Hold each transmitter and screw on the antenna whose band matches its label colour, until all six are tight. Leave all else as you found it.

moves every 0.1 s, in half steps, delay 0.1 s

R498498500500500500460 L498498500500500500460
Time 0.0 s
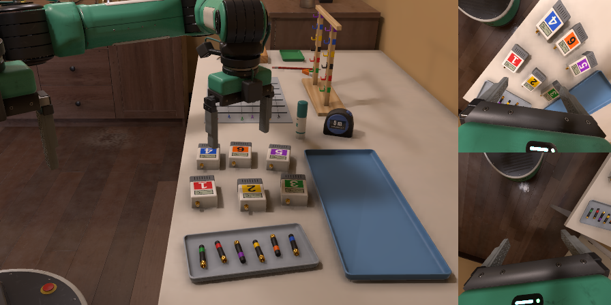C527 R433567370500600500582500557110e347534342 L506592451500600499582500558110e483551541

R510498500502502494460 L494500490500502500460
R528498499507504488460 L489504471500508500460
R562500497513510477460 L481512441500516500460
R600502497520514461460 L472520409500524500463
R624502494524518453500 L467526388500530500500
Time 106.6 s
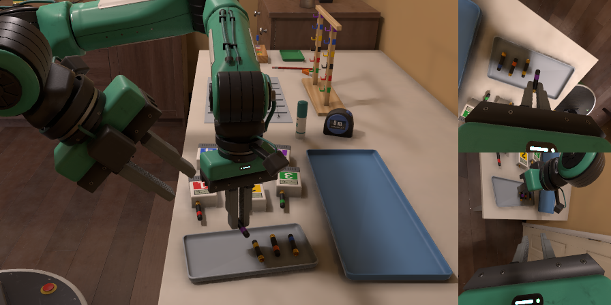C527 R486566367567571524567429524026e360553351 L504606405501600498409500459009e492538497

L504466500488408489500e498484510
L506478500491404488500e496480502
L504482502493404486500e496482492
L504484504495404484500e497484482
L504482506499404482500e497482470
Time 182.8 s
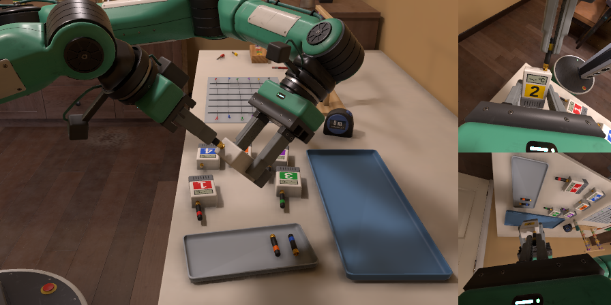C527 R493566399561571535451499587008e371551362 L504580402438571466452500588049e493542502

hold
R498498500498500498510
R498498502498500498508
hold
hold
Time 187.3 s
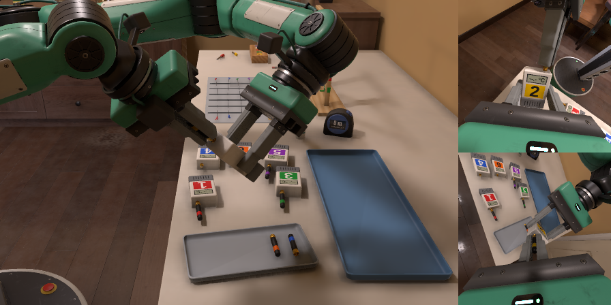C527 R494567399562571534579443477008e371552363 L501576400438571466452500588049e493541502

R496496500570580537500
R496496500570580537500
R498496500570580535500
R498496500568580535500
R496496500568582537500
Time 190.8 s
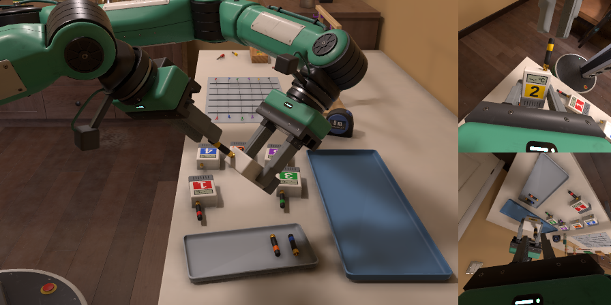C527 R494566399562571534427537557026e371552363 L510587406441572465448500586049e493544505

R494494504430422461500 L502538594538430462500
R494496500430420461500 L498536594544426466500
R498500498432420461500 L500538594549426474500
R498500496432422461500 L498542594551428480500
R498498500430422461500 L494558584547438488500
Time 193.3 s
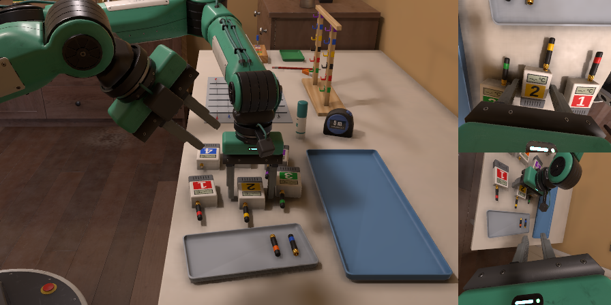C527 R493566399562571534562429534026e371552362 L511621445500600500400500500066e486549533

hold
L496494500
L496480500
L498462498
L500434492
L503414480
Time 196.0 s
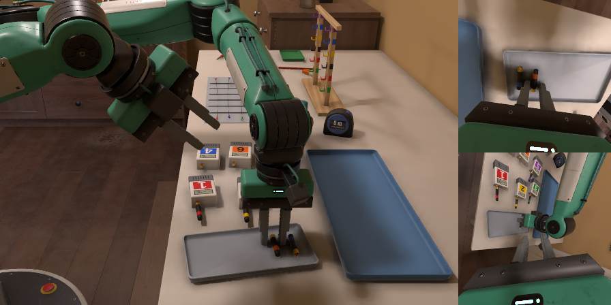C527 R493566399562571534562429534026e371552362 L519621409500600500400500497020e493542496

hold
hold
hold
L498496502
L498480500
L498458500498502500500
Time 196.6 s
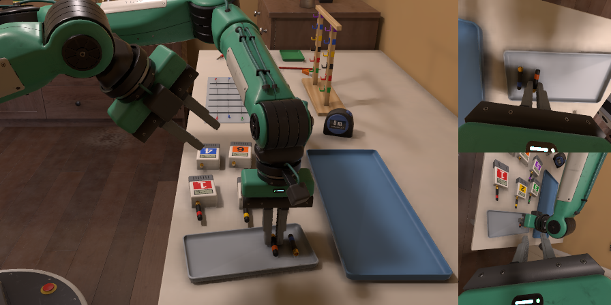C527 R493566399562571534562430534026e371552362 L519620409500600500400500497009e493542496

L494426498494508500500
L490402496486518501500e495474528
L480400491470540505500
L471414487455562510500
L463428486449572518500
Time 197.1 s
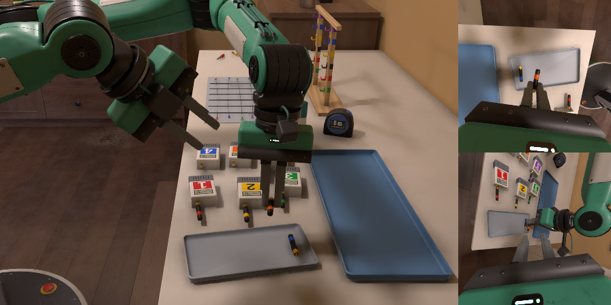C527 R493566398562571534562429534026e371552362 L516598408496598483402499520009e492538504

L461440486451574524500
L459442488452574532500
L456444492458570536500e505514480
L458448494468558533500
L462452494479544527500
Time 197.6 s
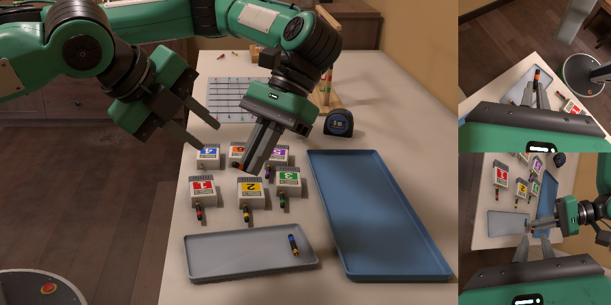C527 R493566399562571534562430534026e371552362 L506582405451578461437500578009e492544511

L468462493489528518500
L474470493496512508500
L482482495
L492492500500502500500
L498498500
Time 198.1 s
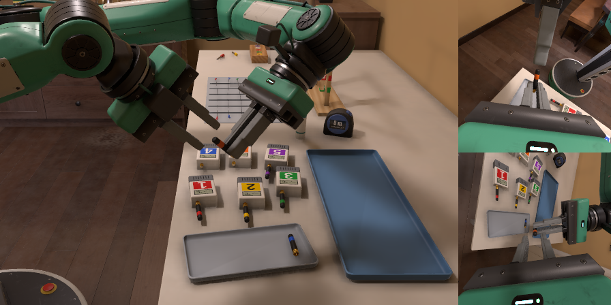C527 R493566399562571534562429534026e371552362 L500575403437569465452500588009e493544506

hold
hold
hold
L486486493
L475476487
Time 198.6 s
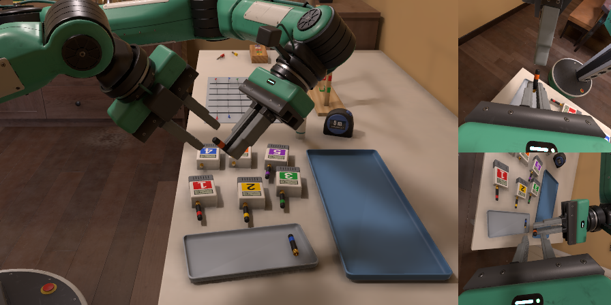C527 R493566399562571534562430534026e371552362 L500574403436569465452500588009e493544505

L471470485
L475472487
L484482493
hold
hold
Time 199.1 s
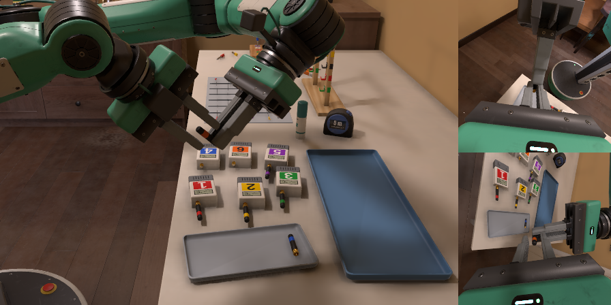C527 R493566398562571534562429534026e371552362 L495569400437569466452500588009e493542504

R496498500500500498474
hold
R496496500500500500500
hold
hold
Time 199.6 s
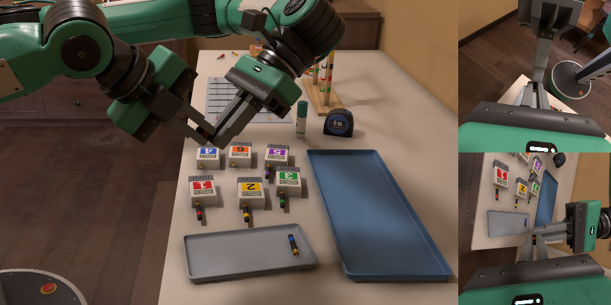C527 R493566398562571534562429534008e370552362 L495569400436569465452500588009e493542504

hold
hold
L496498500500500500517
hold
hold
hold
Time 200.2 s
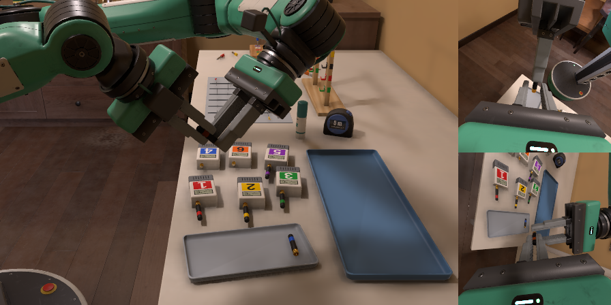C527 R493566398562571534562429534008e371552362 L495569400436569465452500588026e493542504

L498498502500500500540
L510504508
L523514521500498498500
L530530547504488492500
R498498502 L528542577511476484500e490506578
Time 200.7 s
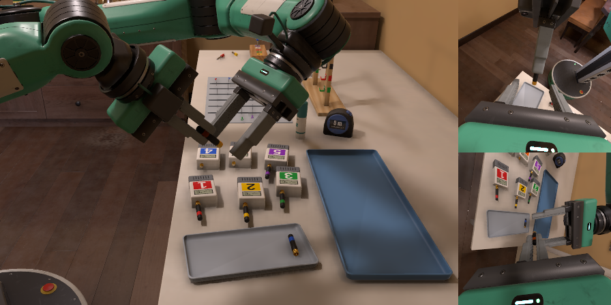C527 R493566398562571534562429534008e371552362 L499572403438570465451500587066e493543505

L521544601515468477500
L513542611519462475500
L509544613523460475500
L509546615525460477500
L509544617527458479500
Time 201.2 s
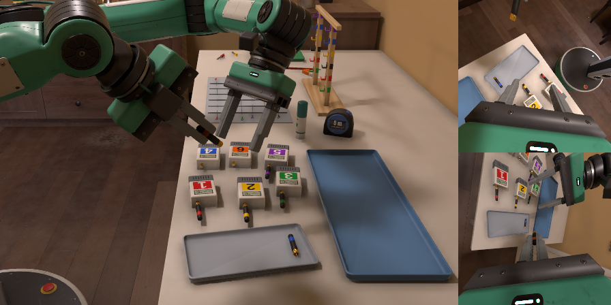C527 R493566399562571534562429534008e371552362 L504585432467587462424500565066e486548534

L509542619529458481500
L507542618531460483500
R496498500 L506542620533460486500
L504540620535460490500
L503542616532462491500e460524544
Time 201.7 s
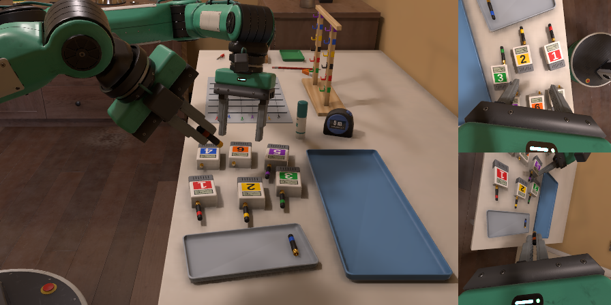C527 R493566399562571534562429534008e371552362 L506598465494598481405500530066e473558557

L501546598528468493500
L500550576522474497500
L500546546514486501500
L499536518506496500500
L498518506
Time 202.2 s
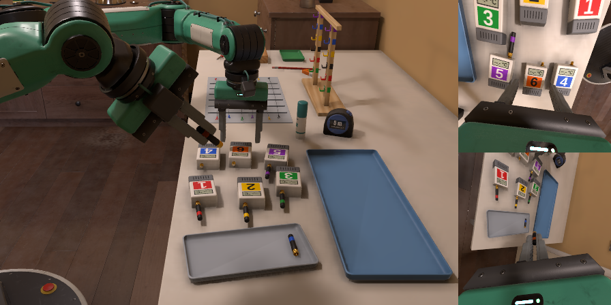C527 R493566398562571534562429534008e371552362 L507611485500600499400500507066e463562567

L496504502
L496498500
hold
L498500500
L498514500
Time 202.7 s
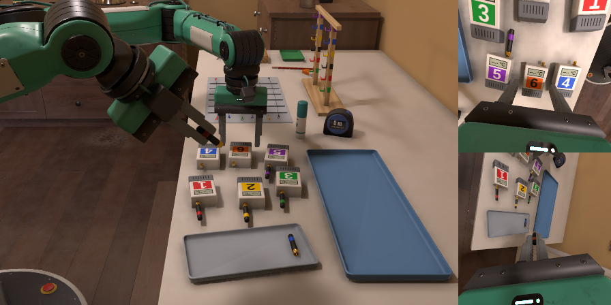C527 R493566398562571534562429534008e371552362 L507613485500600500400500507066e463562567

L498528500
L498534500
L498532502
L498518502e500506500
L498504500
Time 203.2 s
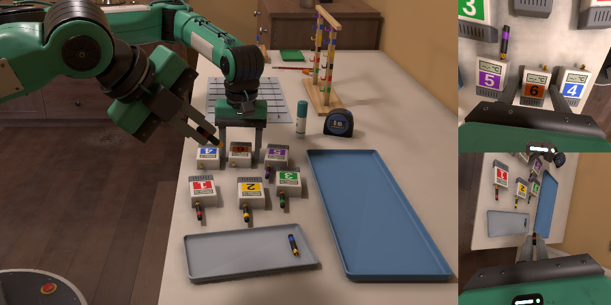C527 R493566398562571534562429534008e371552362 L507621485500600500400500507066e463561567

hold
hold
L498498502500500500460
L498498502500500500460
L498496500500500500460
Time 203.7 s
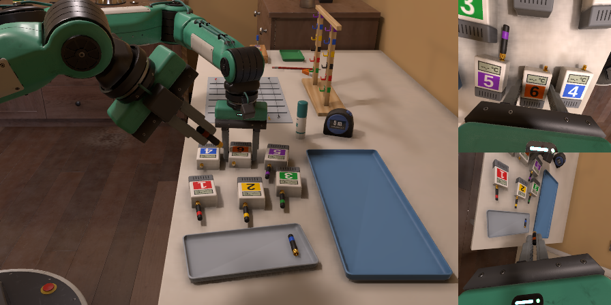C527 R493566398562571534562429534008e371552362 L507621485500600500400500507049e463562567

L498496500500500500490
L498494500500500500490
L496478500500500498490
L496456498
L499426486496504500500
L502406466492512502500
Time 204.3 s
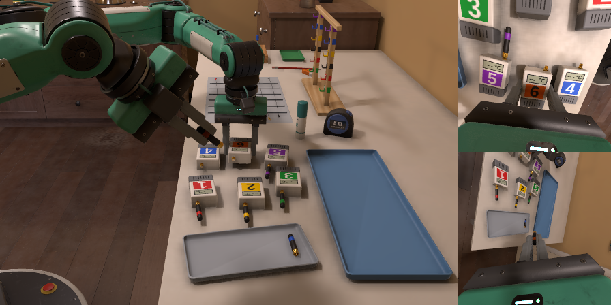C527 R493566398562571534562429534008e371552362 L507617485501600500400501507049e463562567

L503418428482524505500
L505442392472536507500
L508462374468542509500
L506470370465546512500
L504472370465546516500
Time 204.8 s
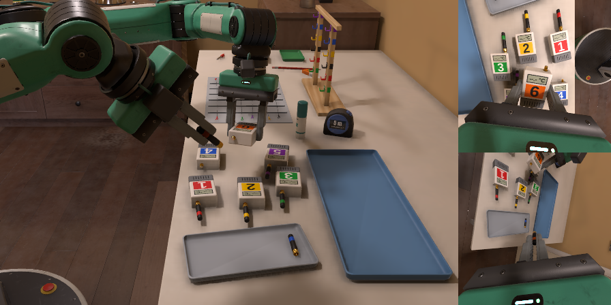C527 R493566398562571534562429534008e371552362 L509598463493598481406499533049e473557556

L502472370465546518500
L500472370467546520500e551464394
L500472374471544523500e550464380
L502470378475542525500e544472366
L499474386477542525500e537488358
